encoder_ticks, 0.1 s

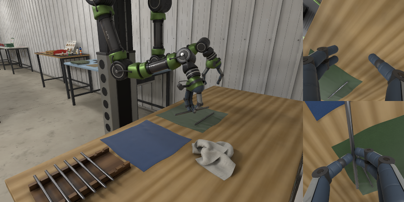R joints -20 10 99 -25 -77 -143, 563 -97 948, 0 -1 -100, -95 33 0, 3, tips 0 -10 145, 12 10 146, -12 11 146. L joints 7 -7 125 -18 -81 -155, 450 298 983, 0 0 -100, 82 57 0, 60, tips 0 39 146, 12 -38 147, -12 -38 147. Torso joints 718. Base. Camera 980 -808 1279, -65 68 -34, 73 69 -1
1825,2163,3172,1767,1175,425,3,0,-10,145,12,10,146,-12,11,146,2123,1964,3466,1843,1127,289,60,0,39,146,12,-38,147,-12,-38,147,718,0,0,2048

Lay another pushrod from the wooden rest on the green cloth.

1754,2181,3122,1794,1224,392,0,0,2,140,12,-1,142,-12,1,143,2123,1965,3466,1843,1127,289,60,0,39,146,12,-38,147,-12,-38,147,718,0,0,2048
